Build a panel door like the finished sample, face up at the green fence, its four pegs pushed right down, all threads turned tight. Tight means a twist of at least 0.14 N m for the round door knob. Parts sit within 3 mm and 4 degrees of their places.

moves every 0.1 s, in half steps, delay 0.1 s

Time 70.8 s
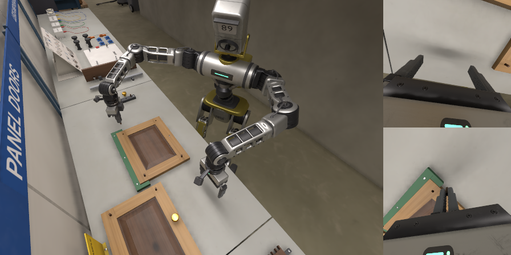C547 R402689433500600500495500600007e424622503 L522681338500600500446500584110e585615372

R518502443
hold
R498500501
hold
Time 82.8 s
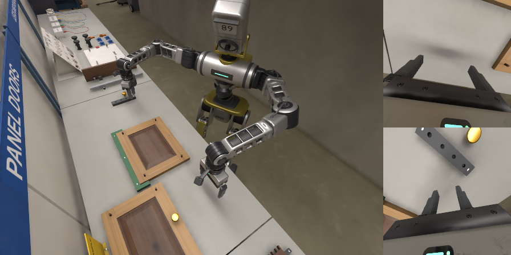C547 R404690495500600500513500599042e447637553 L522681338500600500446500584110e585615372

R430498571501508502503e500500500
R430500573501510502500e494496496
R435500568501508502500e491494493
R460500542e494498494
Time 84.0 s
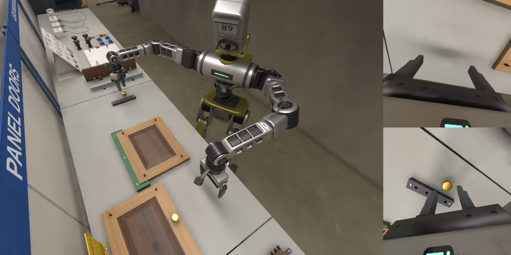C547 R383695517500600500521500598048e446636552 L522682338500600500446500584110e585615372

R498554501
R500538500e499504498
R500520500501500502500e497508497
R500508500
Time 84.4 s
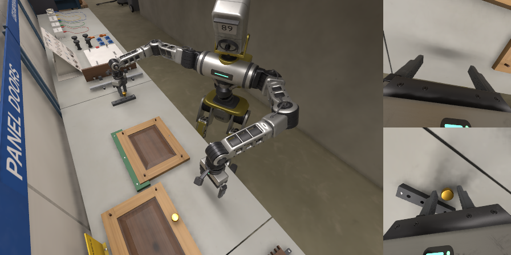C547 R383703517500600500521500598048e445636551 L522682338500600500446500584110e585615372

hold
hold
R500498500500500500460
R500500500500500500460
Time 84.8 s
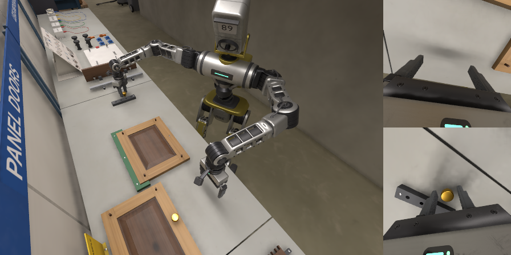C547 R383704517500600500521500598048e445636552 L522682338500600500446500584110e585615372

R500500500500500500464
hold
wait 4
R501454497
R504412494500498500500
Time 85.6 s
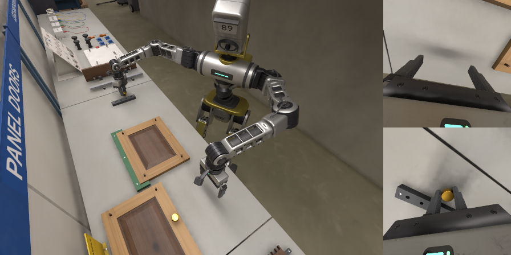C547 R383703517500600500521500598028e445636552 L522682338500600500446500584110e585615372

R522420477500488500500
R539452459501476497500e506506504
R551478442501468497500
R559494433500464500500
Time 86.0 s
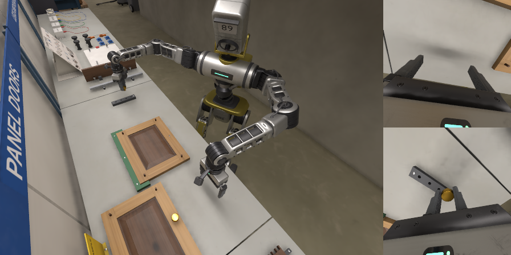C547 R389688510500600500509500600028e447636553 L522682338500600500446500584110e585615372

R563502431500462500500
R563502431499462498500e494500494
R563500431499464498500e490502491
R563500431497464499500e487496488
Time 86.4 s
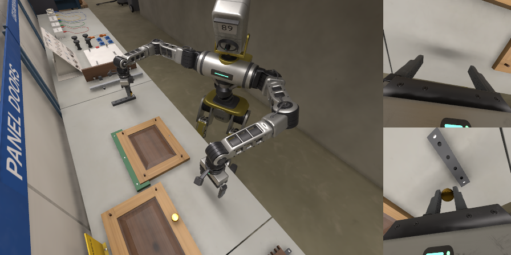C547 R403688495500600500480499598028e446636553 L522682338500600500446500584110e585615372

R563502431499462498500e481492481
R562500429500462500500
R562500429500464500500
R563500431499464498500
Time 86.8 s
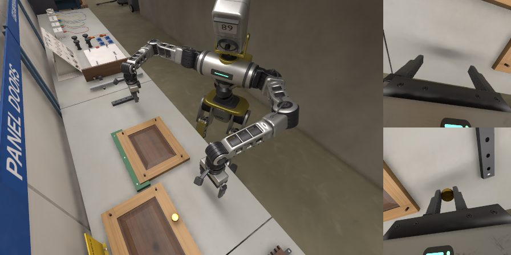C547 R417688479499600500453499588028e442634548 L522682338500600500446500584110e585615372

R561500432499462498500
R561500432500462500500
R563502431500464500500
R563500431499464498500
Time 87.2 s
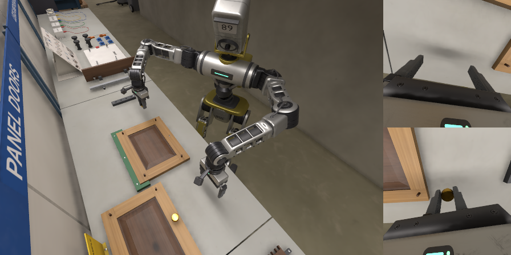C547 R430688464499600501430499572028e434629538 L522682338500600500446500584110e585615372

R561500432497462499500
R561500432498462501500
R560500430500464500500
R562500429500464500500e481476403
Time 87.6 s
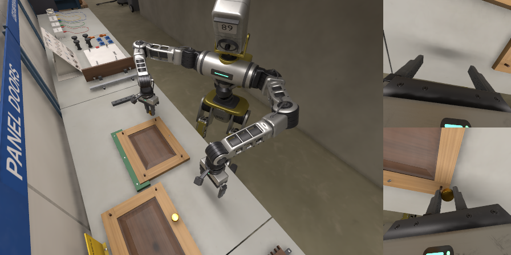C547 R446689447500600500411499546028e426624515 L522682338500600500446500584110e585615372

R563500431499464498500e490474400
R561498432499462498500
R561500432500462500500
R563500431498464501500
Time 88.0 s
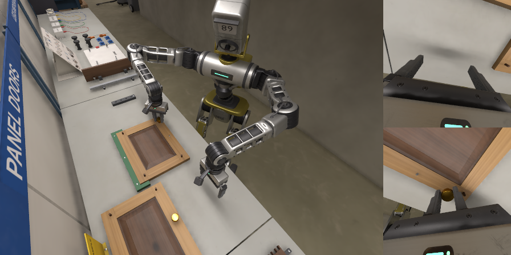C547 R460689432500600501402500519028e425620493 L522682338500600500446500584110e585615372

R563500431497464499500
R556500436499466498500
R535500460500478500500
hold
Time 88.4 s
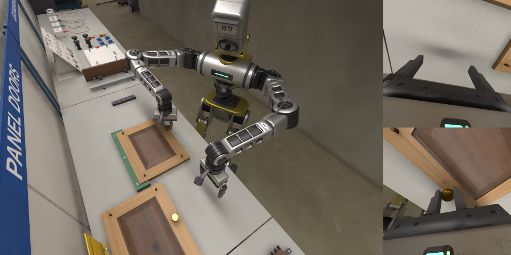C547 R471689419500600501400500495028e429619475 L522682338500600500446500584110e585615372

hold
hold
R500500500
hold
R500512500
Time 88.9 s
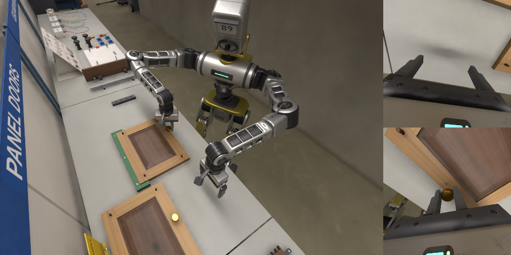C547 R471689419500600500400500495028e428619476 L522682338500600500446500584110e585615372

R502536499e500508494
R502542499
R500530500
R500518500
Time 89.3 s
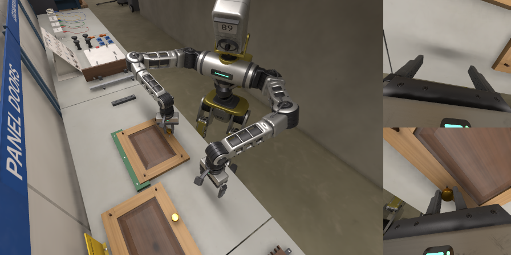C547 R472695419500600500400500495028e429621474 L522682338500600500446500584110e585615372

R500514500
R500516500
R500518500
hold
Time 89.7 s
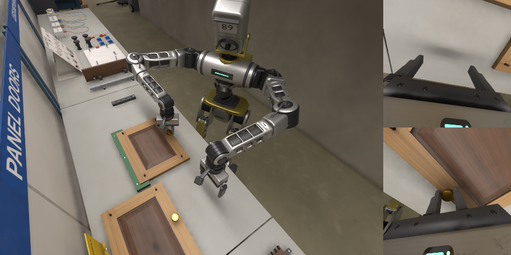C547 R471696419499600500400499495028e429622474 L522681339500600500446500584110e585615372

hold
R500514500
R497512499
R499512498
hold
R501512497
R502512499
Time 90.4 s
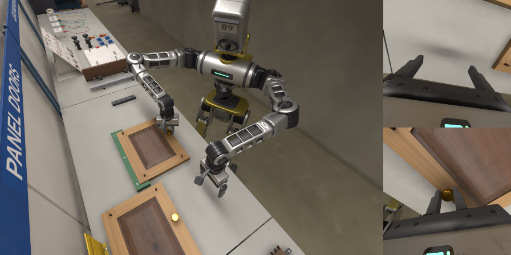C547 R471696419500600500400500495028e429622474 L522681339500600500446500584110e585615372

hold
R503512501
R501512502
hold
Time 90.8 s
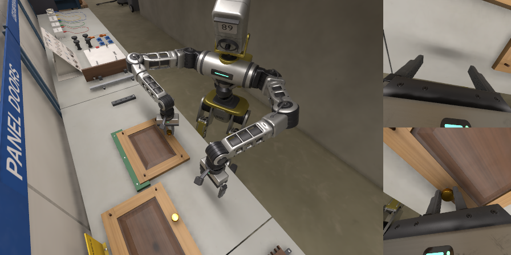C547 R471696419499600500400499495028e429622474 L522681338500600500446500584110e585615372

R499512503
R498512501
R498514501
R500516500
hold
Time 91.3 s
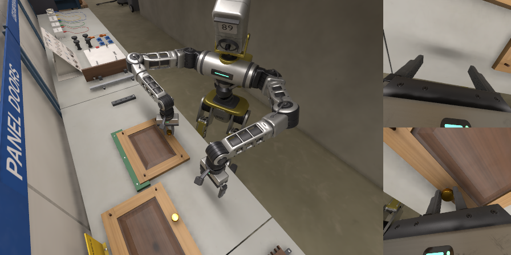C547 R471696419500600500400500495028e429622474 L522681339500600500446500584110e585615372

R500518500
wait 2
R497514499
R497512497
hold
R501512496
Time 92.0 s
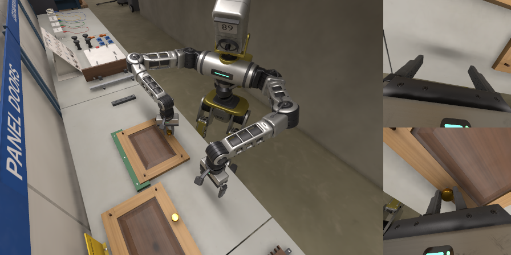C547 R471696419500600500400500495028e429622474 L522681339500600500446500584110e585615372

R503512497
R504512499
R504512501
R503512503
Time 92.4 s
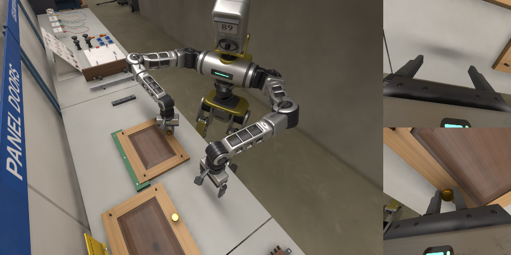C547 R472696419499600500400499495028e429622473 L522681338500600500446500584110e585615372

R501512504
R499512504
R497512503
hold
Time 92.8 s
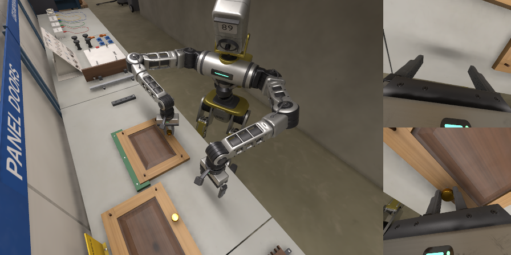C547 R472696419500600499400500495028e429622474 L522681338500600500446500584110e585615372

R498514501
R500516500
hold
hold
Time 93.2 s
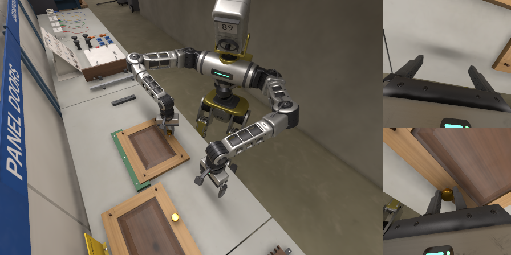C547 R472696419500600500400500495028e429622474 L522681339500600500446500584110e585615372

hold
R500506500
R500496500
R501494496
R499496492
R500504494
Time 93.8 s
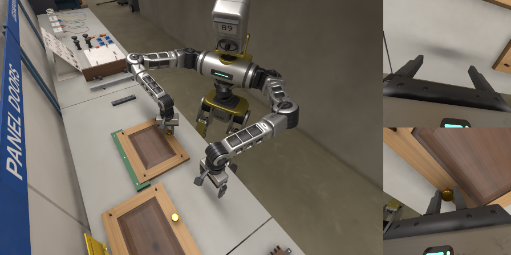C547 R471696419500600500400500495028e429622474 L522682338500600500446500584110e585615372

R499510498
R500512500
R500516500
hold
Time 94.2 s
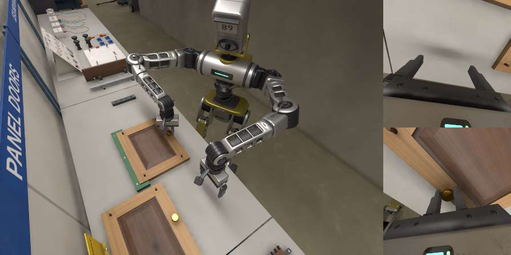C547 R472696418500600500400500495028e429622473 L522681338500600500446500584110e585615372

R499516503
hold
hold
R499504503
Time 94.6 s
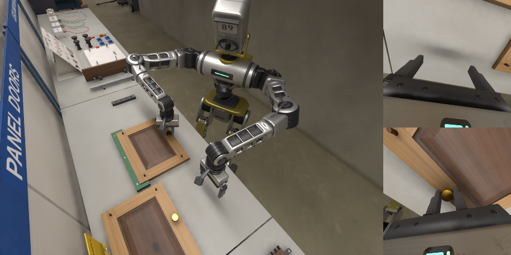C547 R472697417500600499400500495028e429622473 L522682338500600500446500584110e585615372

R500496500500500500500
R501490497491500499500
R500492500483500500500
R499496503480500498500
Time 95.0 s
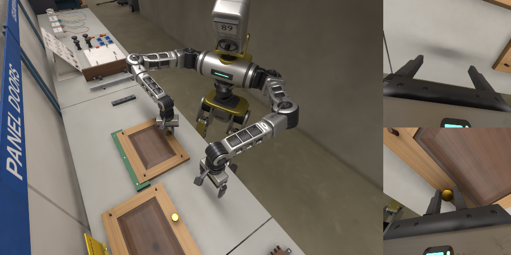C547 R472696417500600497400500495028e429622474 L522682338500600500446500584110e585615372

R499498503480500498500
hold
hold
R500500500500500500500
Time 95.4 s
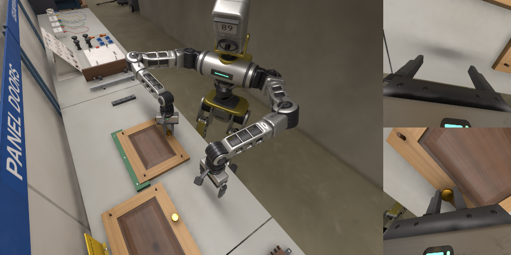C547 R471695418501599485400500495028e427623480 L522681338500600500446500584110e585615372

R500500500
hold
R500502500
R500504500
R500506500
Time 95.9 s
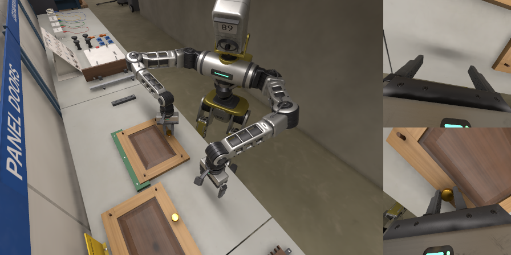C547 R471696418501599485400500495028e427623480 L522682338500600500446500584110e585615372

R500508500
R500508500
R500510500
R500506500
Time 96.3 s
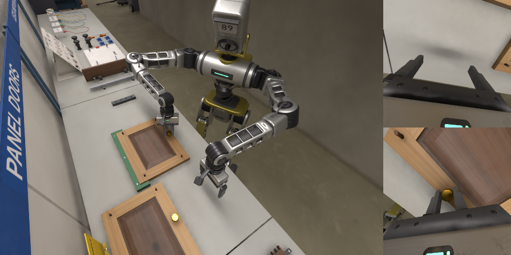C547 R471697418501599485400500495028e427624480 L522682338500600500446500584110e585615372

hold
hold
R497502499500500500511
hold
hold
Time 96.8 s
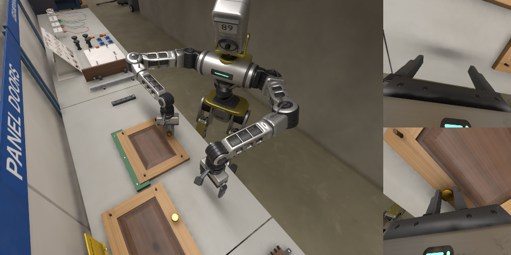C547 R472698418501599485400500495030e427624480 L522682338500600500446500584110e585615372

hold
R501500502
R501500504508500499500e503490490
R502500506517500500500
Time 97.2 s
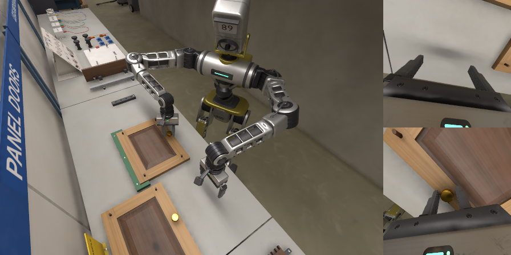C547 R471698418501599486400500495039e427624480 L522682338500600500446500584110e585615372

R500500506520500502500
R500498506520500502500
hold
hold
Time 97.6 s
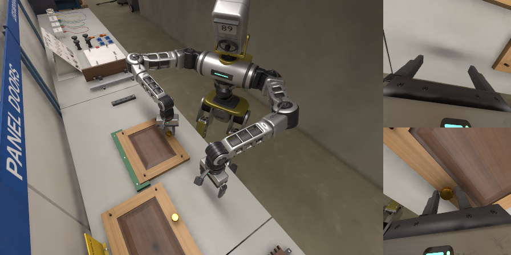C547 R471698419500600500400500495039e429622474 L522682338500600500446500584110e585615372

R500500500502500499500
hold
R500502500500500500500
hold
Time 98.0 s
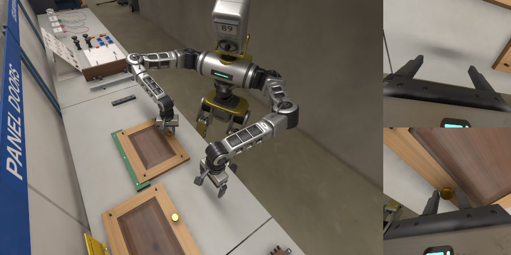C547 R471698419500600500400500495039e429622474 L522682338500600500446500584110e585615372

R501500502
hold
hold
R500500500500500500461
hold
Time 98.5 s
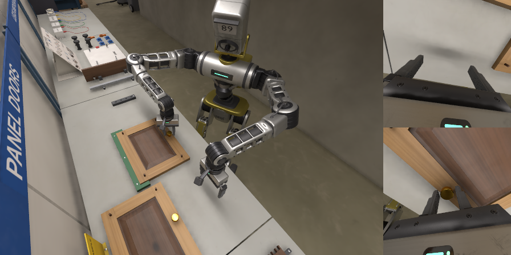C547 R471698419500600500400500495039e429622474 L522682338500600500446500584110e585615372

hold
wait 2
R500504500
R500506500500508500500
R500506500500546500500
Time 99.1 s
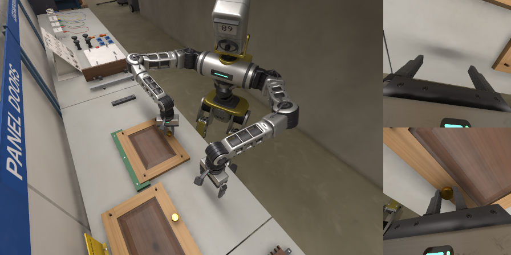C547 R472698419500600500400500495028e429622474 L522682338500600500446500584110e585615372

R500506500500586500500
R500506500500606500500
R500506500500610500500e501500497
R500506500500610500500
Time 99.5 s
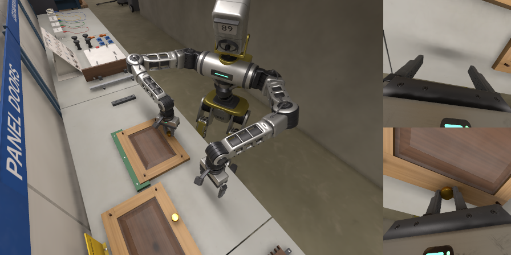C547 R472698419500600500417500556028e429623474 L522682338500600500446500584110e585615372

R500506500500610500500
R498506501500610500500
R498506501500610500500e500502500
R498506501500610500500
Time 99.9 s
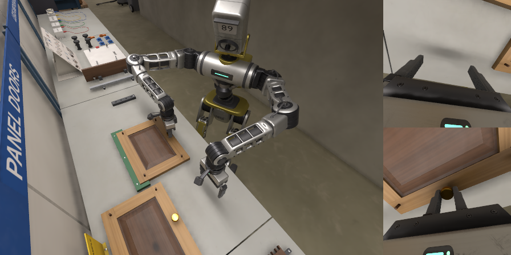C547 R472698419500600500475500597028e429624474 L522682338500600500446500584110e585615372

R498506501500610500500
R499506503500612500500
R499506503500612500500e499502503
R499506503500610500500
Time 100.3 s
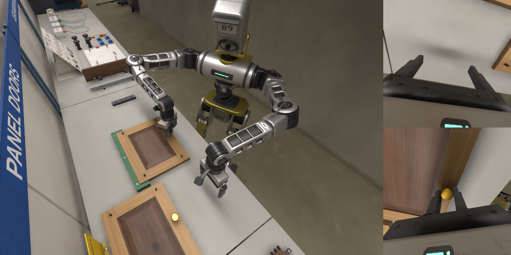C547 R472698419500600500554500584028e428624474 L522682338500600500446500584110e585615372

R499506503500610500500
R499506503500610500500
R499506503502610499500e501498497
R501506502502610499500
